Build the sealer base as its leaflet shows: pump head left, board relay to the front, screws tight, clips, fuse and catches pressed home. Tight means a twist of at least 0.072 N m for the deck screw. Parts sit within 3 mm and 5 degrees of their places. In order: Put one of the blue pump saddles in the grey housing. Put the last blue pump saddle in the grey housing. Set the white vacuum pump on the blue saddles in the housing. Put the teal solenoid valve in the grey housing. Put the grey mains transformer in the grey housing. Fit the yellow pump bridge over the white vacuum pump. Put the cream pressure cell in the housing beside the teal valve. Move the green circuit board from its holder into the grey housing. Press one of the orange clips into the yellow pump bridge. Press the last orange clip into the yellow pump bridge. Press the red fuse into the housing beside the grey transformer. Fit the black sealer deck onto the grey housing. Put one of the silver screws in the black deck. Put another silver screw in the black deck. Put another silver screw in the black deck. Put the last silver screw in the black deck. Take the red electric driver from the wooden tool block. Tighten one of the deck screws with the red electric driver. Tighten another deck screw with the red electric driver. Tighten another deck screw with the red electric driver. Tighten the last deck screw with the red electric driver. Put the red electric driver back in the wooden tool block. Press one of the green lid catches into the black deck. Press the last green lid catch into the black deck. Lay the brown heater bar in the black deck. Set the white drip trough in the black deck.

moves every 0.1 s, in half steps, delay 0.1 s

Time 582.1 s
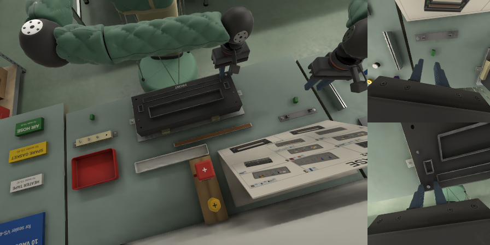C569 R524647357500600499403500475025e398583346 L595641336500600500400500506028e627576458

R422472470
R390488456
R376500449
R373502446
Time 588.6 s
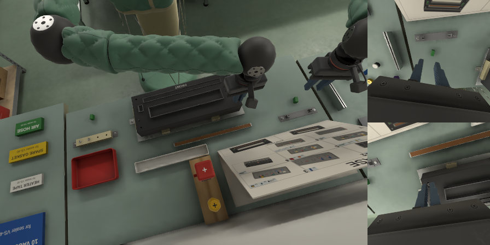C569 R532643328500600500403500476008e406582348 L594641336500600500400500506028e627576458

hold
R499502504
R499508504
hold
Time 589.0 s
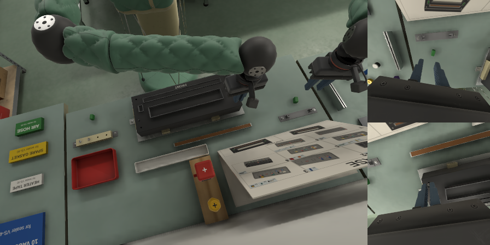C569 R532643328500600500403500475008e406582348 L595641336500600500400500506028e627576458

hold
hold
R497498503
hold
hold
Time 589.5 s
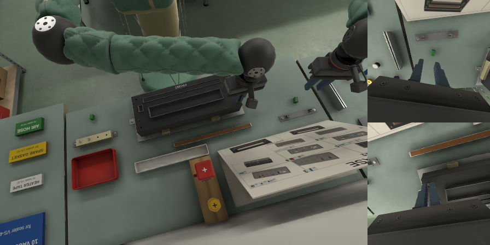C569 R532644328500600500403500475008e406583348 L595641336500600500400500506028e627576458

R497500501498500499500
R497504501
R497506503
R497506503
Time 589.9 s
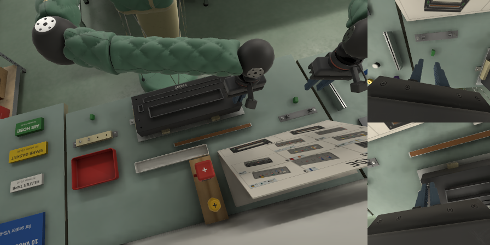C569 R532645328500600499403500476008e406583348 L595641336500600500400500506028e627576458

R499506502
R499502502
hold
hold
R497498501500500500517
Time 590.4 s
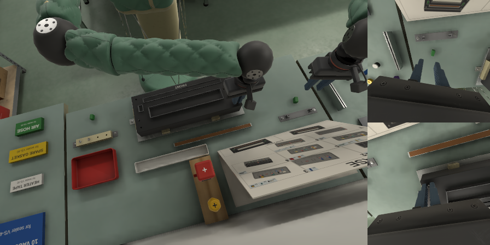C569 R532647328500600499403500476008e406584348 L595641336500600500400500506028e627576458

hold
R497498503498500499500
R497496503
hold
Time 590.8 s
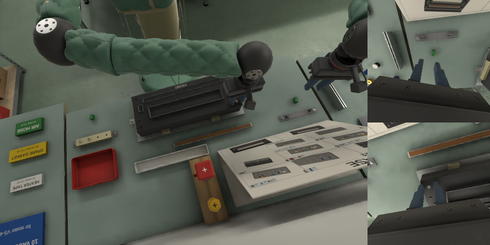C569 R532647328500600499403500475025e406584348 L595641336500600500400500506028e627576458

hold
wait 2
R484482498
R462470495
R423472485
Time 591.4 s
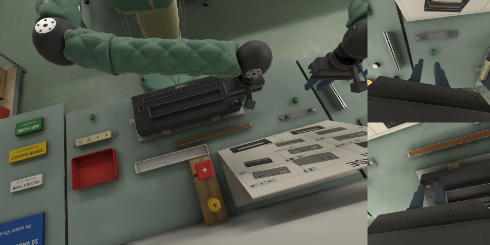C569 R531646328500600499403500475025e405583348 L595641336500600500400500506028e627576458

R389484479
R373494475
R369498474502500501500
R369498474
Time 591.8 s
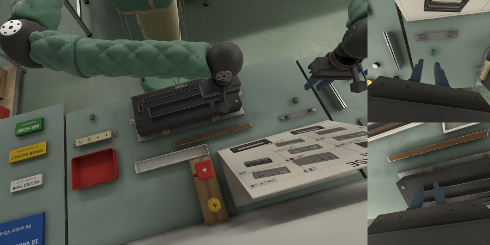C569 R514642324501600498403500476025e384581344 L594641336500600500400500506028e627576458

R371498475
R370500476
R368500476e396498511
R369500474e401500515
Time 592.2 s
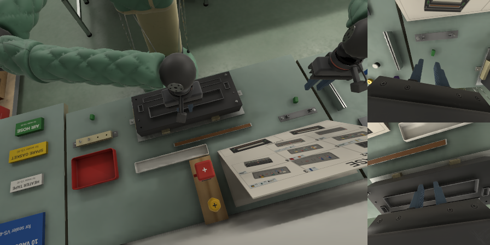C569 R486643319501600499403500475025e358581344 L595641336500600500400500506028e627576458

R371498474
R373498475
R369500474502500501500
R371498475
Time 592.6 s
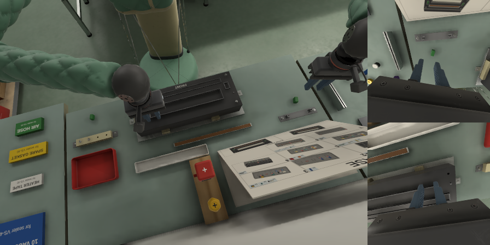C569 R455643312501600499403500475025e333581349 L595641336500600500400500506028e627576458

R372498477
R368498476e414502539
R367500473e417500542
R369504474e426506541
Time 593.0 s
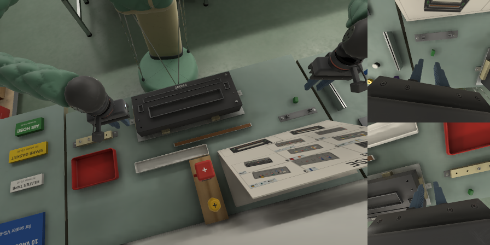C569 R427643307501600500403500475025e311581358 L595641336500600500400500506028e627576458

R373514475e432514541 Le497500484
R381526476
R392546480
R426554486
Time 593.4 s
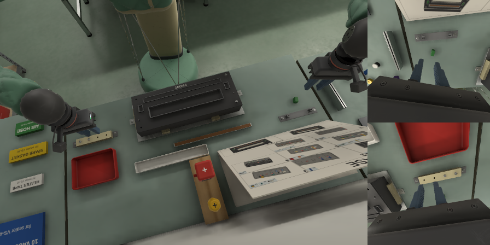C569 R401647301501600500403500475025e294583369 L595642336500600500400500506028e627577458

R465552496
R491532501
hold
hold
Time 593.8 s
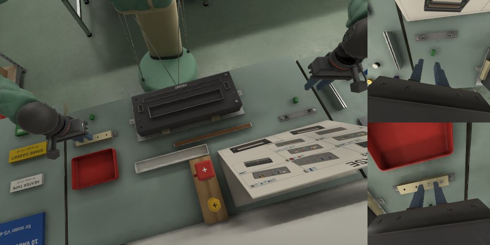C569 R391657299500600500403500475025e288588373 L595641336500600500400500506028e627577458

hold
R497508503
R496516505500498500500
R499512504
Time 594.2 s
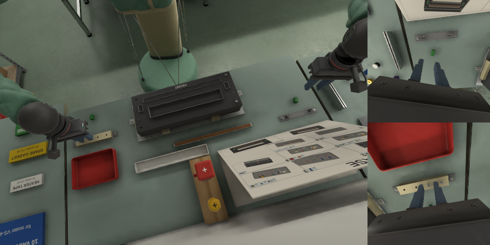C569 R391658299500600500403500475025e288588373 L595641336500600500400500507028e627577458

R499502502
hold
hold
R499496504500500500475
hold
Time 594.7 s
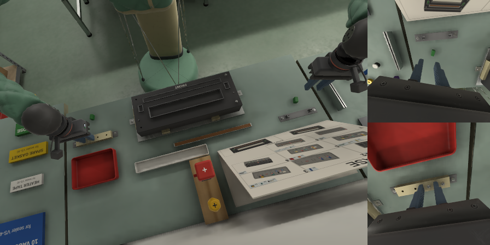C569 R391660299500600500403500474025e288589373 L595641336500600500400500506028e627577458

R497498501
hold
hold
hold
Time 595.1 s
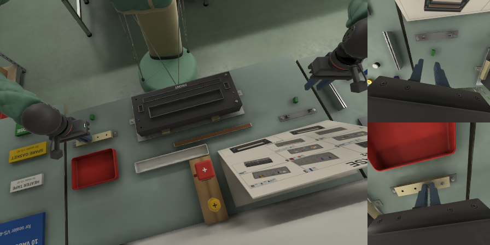C569 R391660299500600500403500474008e288589373 L595641336500600500400500506028e627577458

R499494502
R499476502
R506456502
R536436507e530470475
R572428511
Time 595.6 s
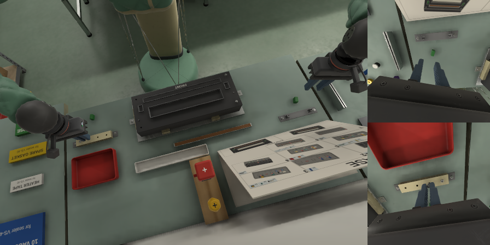C569 R392654299500600500403500475008e288587373 L595641336500600500400500506028e627577458

R605438515
R624456517500502500500
R629472519
R629478519e605490445
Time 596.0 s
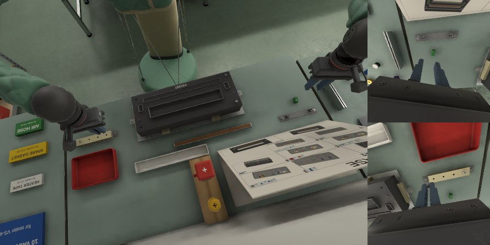C569 R416643302500600500403500475008e302581364 L595642336500600500400500506028e627576458

R627480518 Le497492486
R619484518e606502453
R588500515e585514465
R543524509
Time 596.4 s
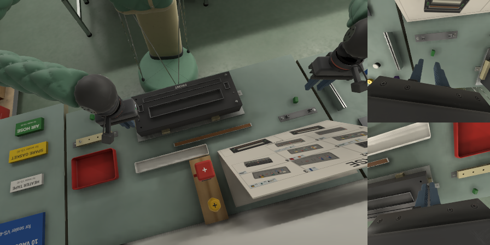C569 R442640306499600500403499475008e322578353 L595641336500600500400500507028e627576458

R516516504
hold
hold
hold
